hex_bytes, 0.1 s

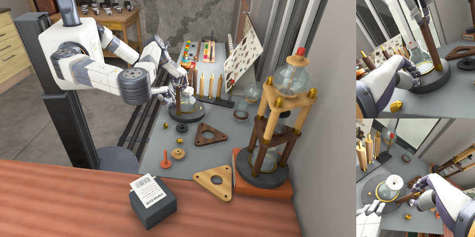R 1 520 918, 0 100 1, 95 0 -32, 18, tips 15 30 124, 24 63 125, 6 63 125, -10 43 56, -22 42 51. L -31 662 990, 61 77 -17, -79 58 -20, 3, tips 15 -38 124, 24 -56 126, 6 -56 125, -10 -40 66, -22 -39 59. Base. Camera 710, 0 61 79, 100 0 0

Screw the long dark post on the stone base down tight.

7FE8037FB802805867C108037E58017FF81C80180081E801800800800800800800800800800800800800C68800800800800800800800800800800800800800800800800800800
